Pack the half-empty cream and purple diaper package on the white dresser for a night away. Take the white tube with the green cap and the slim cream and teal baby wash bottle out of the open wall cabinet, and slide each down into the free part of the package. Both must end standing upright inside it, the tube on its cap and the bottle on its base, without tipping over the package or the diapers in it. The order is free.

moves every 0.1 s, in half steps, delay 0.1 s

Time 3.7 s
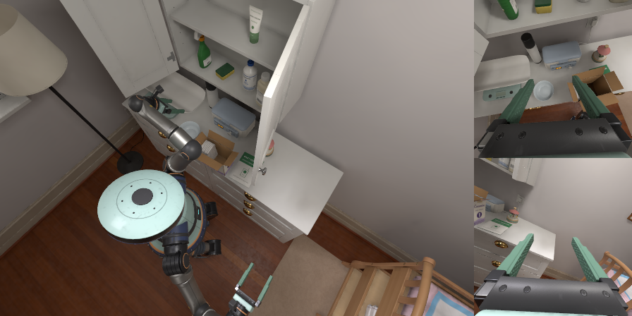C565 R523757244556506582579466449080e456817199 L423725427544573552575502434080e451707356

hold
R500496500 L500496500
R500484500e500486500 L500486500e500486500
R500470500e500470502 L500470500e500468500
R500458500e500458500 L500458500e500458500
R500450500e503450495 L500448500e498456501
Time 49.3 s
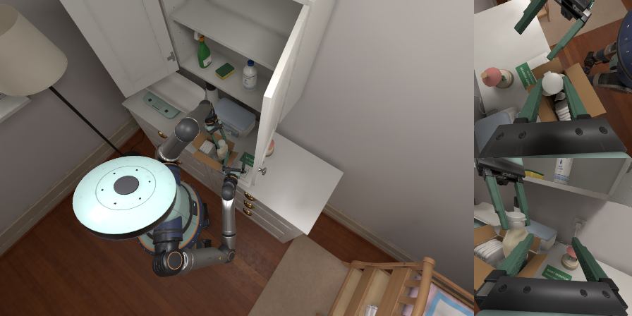C565 R499766383518514597598491484080e485790261 L479772394530586459420500440038e455678364

L498576501
L498566500
L498550500
L498534500
L500522500
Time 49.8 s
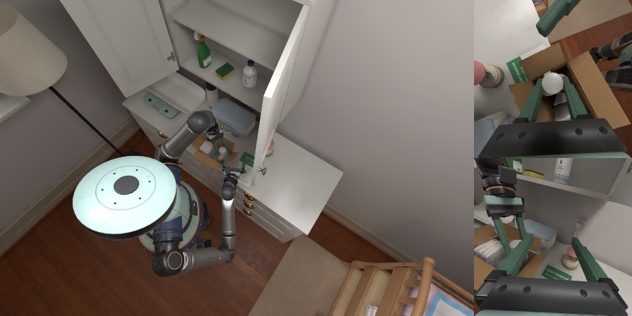C565 R499767383518514597598491484080e485790261 L479791394530586459420500440038e462684375

L498518500
L500518500
L500516500
L500508500
R500500500
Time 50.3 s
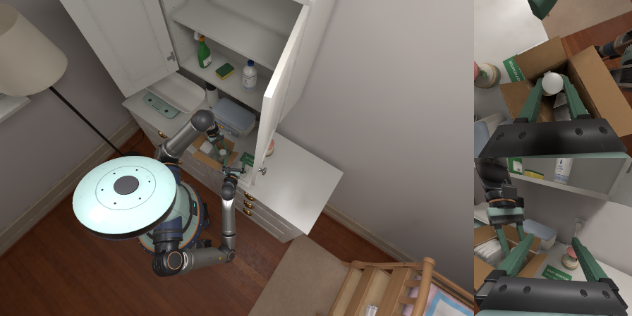C565 R498766383518514597598491484080e485790261 L479795394530586459420500441038e464686378

hold
hold
L500506500500500500516
hold
hold
hold
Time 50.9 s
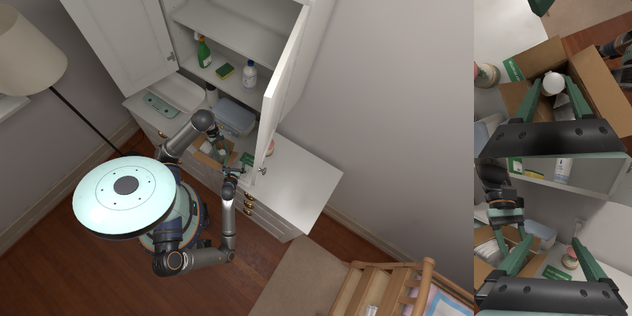C565 R499767383518514597598491484080e485790261 L479796394531586459420500441054e464687378

L498482501
L497452505
L494426509
L491410512
L490402516500500500526
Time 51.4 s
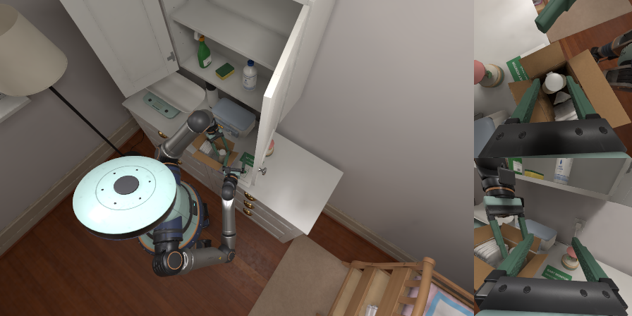C565 R498766383518514597598491484080e485790261 L478784396531586459420500441054e458680371

L489398520
L488406518
L490420516
R500500500 L493446511
L497476505
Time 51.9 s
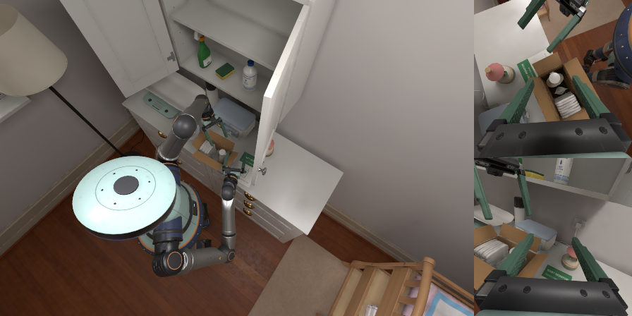C565 R498766383518514597598491484080e485790261 L474760400531586459420500440080e449674362

hold
hold
hold
hold
hold
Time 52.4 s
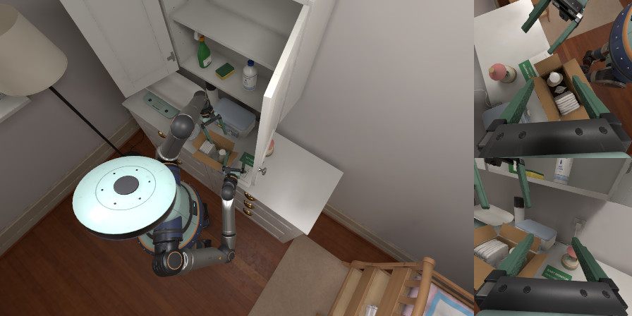C565 R498766383518514597598491484080e485790261 L474759400531586459420500440080e449674363

hold
hold
hold
hold
hold
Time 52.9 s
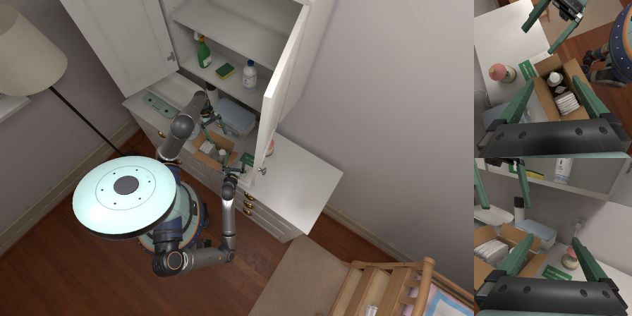C565 R498766383518514597598491484080e485790261 L474759400531586459420500440080e449674363

done
